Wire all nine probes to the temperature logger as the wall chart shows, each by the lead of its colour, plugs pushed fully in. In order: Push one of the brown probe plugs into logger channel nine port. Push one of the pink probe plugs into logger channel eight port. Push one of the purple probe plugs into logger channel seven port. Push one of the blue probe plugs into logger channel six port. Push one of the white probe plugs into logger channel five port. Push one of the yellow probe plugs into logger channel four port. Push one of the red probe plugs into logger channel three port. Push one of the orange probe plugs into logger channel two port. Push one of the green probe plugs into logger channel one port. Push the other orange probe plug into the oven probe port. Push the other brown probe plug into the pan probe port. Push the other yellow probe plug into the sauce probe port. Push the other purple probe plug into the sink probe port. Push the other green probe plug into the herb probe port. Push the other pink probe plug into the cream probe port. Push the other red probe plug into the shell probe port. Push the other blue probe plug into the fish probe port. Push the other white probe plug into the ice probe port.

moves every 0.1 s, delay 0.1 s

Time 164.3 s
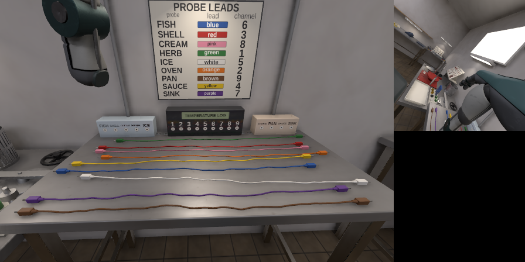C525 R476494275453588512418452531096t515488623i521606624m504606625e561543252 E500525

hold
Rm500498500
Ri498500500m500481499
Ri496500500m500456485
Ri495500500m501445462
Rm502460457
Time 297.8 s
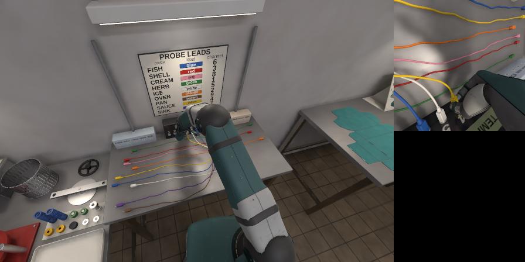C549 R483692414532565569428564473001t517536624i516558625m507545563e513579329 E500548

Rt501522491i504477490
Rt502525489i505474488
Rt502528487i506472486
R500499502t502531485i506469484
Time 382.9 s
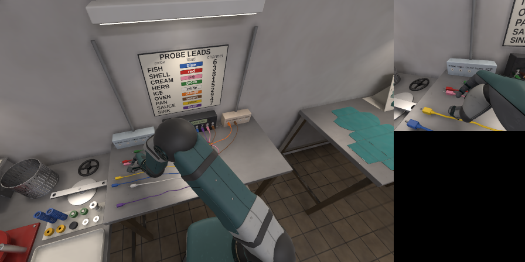C549 R416684349435575488482500598013t515527624i516566625m507544574e489570303 E500548

R491509495
R496505498500499501500
R499501499
R500500500500500500500
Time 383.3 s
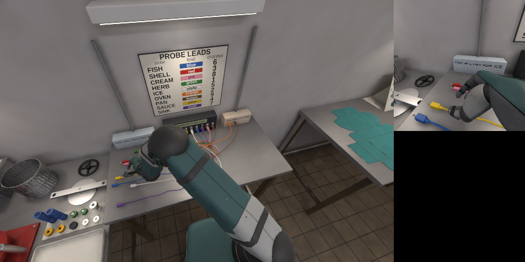C549 R410690346435575486477499597013t515527624i516566625m507544574e485574303 E500548

hold
hold
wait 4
R493505498500499500500
R484510495500498500500
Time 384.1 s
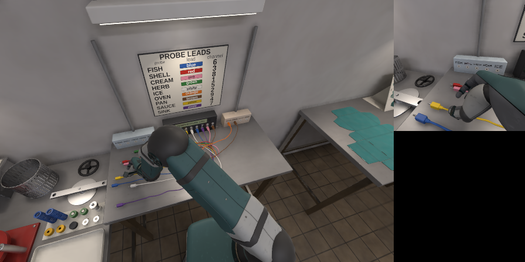C549 R410690346435575486477499597013t515527624i516566625m507544574e485574303 E500548

R479513494500497500500
R479515494500497500500
R481514495500498500500
R484512496500498500500
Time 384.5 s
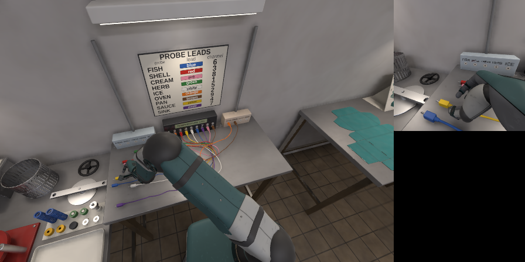C549 R402695344436575483474499596013t515527624i516566625m507544574e481581303 E500548

R487510497
R491508498500499501500
R496504499
R499503499
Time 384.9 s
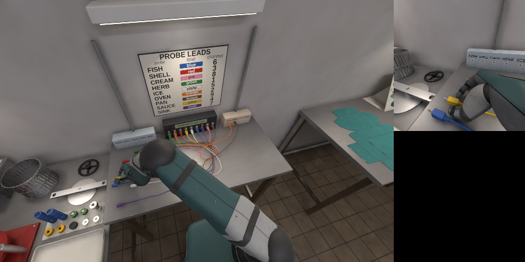C549 R396700342436575481471499596012t516528624i516566625m507544574e477586302 E500548

Rt499503500i500496500
hold
Ri500496500
Rt499503500i500495500
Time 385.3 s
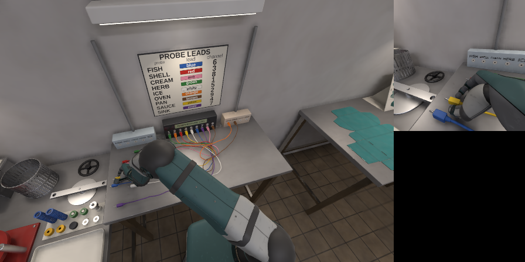C549 R395700342436574481471499596009t516529624i516564625m507544574e477587302 E500548

Rt499503500i500495500
Rt499503500i500494500
Rt498503501i500494500
Rt498503500i500493499
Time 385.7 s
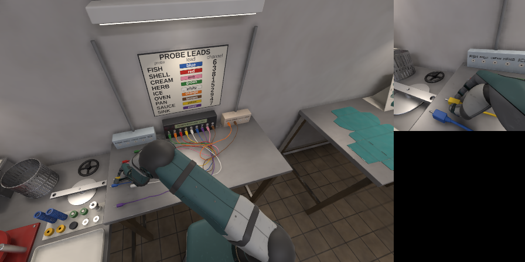C549 R395700342436574481471499596004t516532624i516560626m507544574e477587302 E500548

Rt499502500i500495499
Rt500511496i502486495m500500499
Rt502523491i505475489m500500497
Rt503533484i507467482
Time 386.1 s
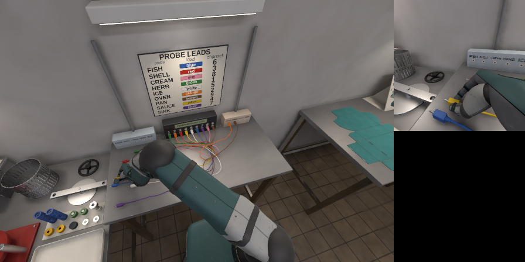C549 R395700342436574481471499596002t517534624i516556626m507544574e477587302 E500548

Rm500500497
Rm500500497
Rm500500497
Rt502531485i507467482m500500497
hold
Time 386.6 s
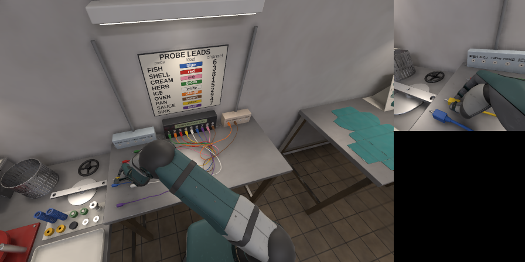C549 R395700342436574481471499596000t517535624i516556626m507544569e477587302 E500548

R501501500m500500497
R502492500
R504481501m500500497
R513473505499502500500t502525490i505473487m500500497
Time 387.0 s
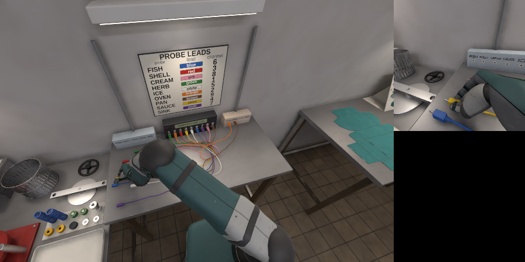C549 R396699342436575481471499596000t516535624i516556626m507544566e478586302 E500548

R524471510498505500500t501517494i504480492
R533471514497507499500t500515495i503482493m500501498
R538471516497508499500t501519493i504478491
R541471517497509500500t502523491i505475489
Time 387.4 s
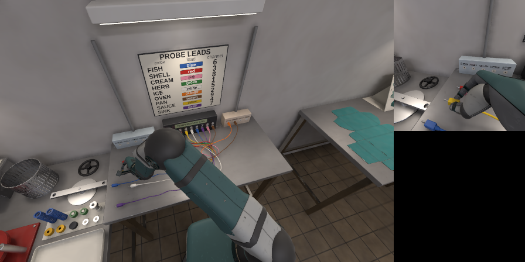C549 R405687346435574484478502597001t516534624i516557626m507545563e485573302 E500548

R542471518497509500500t502526489i505473487
R543473518497510500500t503529487i506470484
R544474518496510500500t504532485i507467482
R545477519496511500500
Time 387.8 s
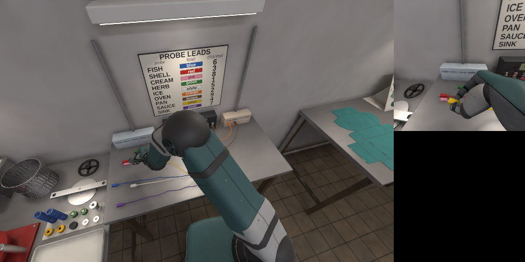C549 R423674354433573490491506599001t516535624i516556626m507545562e497560302 E500548

R546480520497511500500
R548483521497511500500i507468482
R549486521497512500500
R550490521497513500500
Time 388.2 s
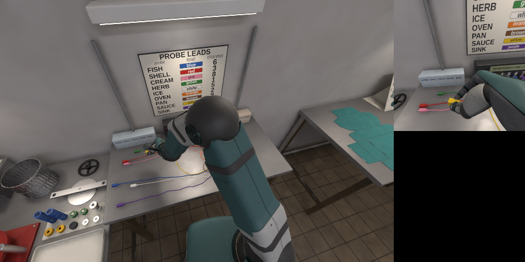C549 R443665363431573497508511599001t516535624i516556626m507545562e510551300 E500548

R550494522497513500500
R550497522497513500500
R551499522497514501500
R552502522497514501500
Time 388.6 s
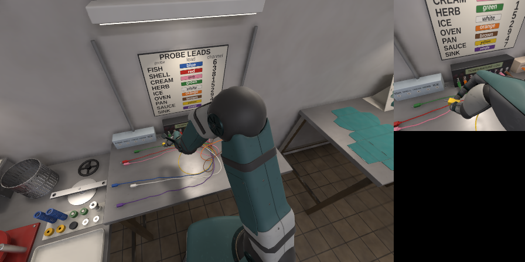C549 R461662371431572506524516596001t516535624i516556626m507545562e520547300 E500548

R552503522497514501500
R551504522497514501500
R551504522498513501500
R552504522498513501500
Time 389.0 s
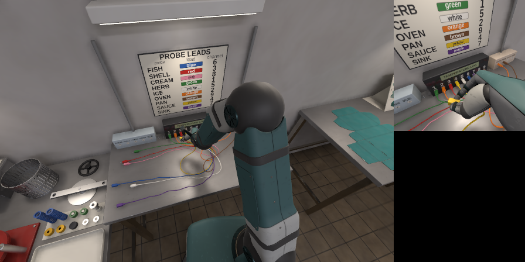C549 R485663382432571518545522586001t516535624i516556626m507545562e527546303 E500548

R553503522497514501500
R553503522497514501500
R552503521498513501500
R552504521498513502500
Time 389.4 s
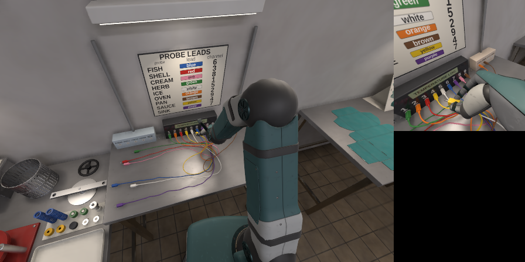C549 R507664392435571529561526575001t516535624i516556626m507545562e535547307 E500548

R552504522498513502500
R553504522498513502500
R553504521498513502500
R552503520499512502500
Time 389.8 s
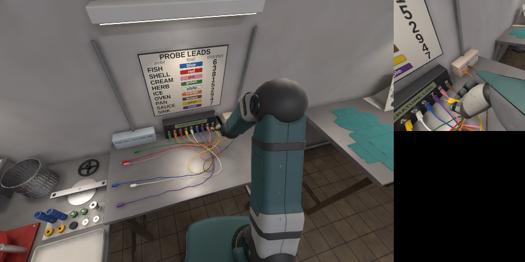C549 R528666402440570539574530560001t516535624i516556626m507545562e542550312 E500548

R552505520499512502500
R551508520498511502500
R549513520498511502500
R548519519499511502500
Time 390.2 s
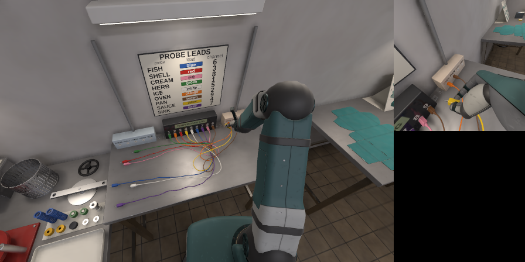C549 R550668411446569547582534545001t516535624i516556626m507545562e550554317 E500548

R546524518499510502500
R544528517499509502500
R542530517499509502500
R539530518499508502500
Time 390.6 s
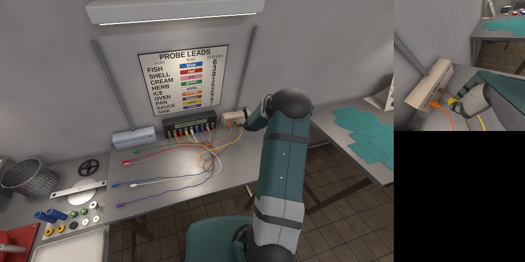C549 R569678420451569553587538531001t516535624i516556626m507545562e558565326 E500548

R533527520499506502500
R520520524
R506513526
R499508522500499500500
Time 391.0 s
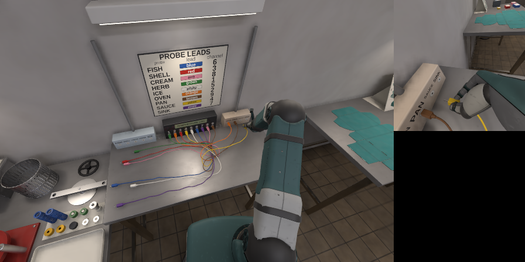C549 R582690430454569556588541523001t516535624i516556626m507545562e565579333 E500548

R498504516
R499501508t504529487i506471485
Rt504526489i506473487
Rt503519493i504480492m500500499
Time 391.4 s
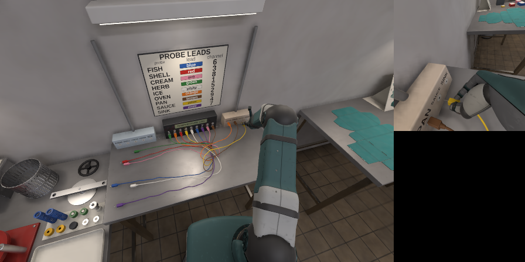C549 R581692437453569555588542524001t516535624i516556626m507545562e564585336 E500548

R500500500t502515495i503485494
Ri503484494
Rt501515495
hold
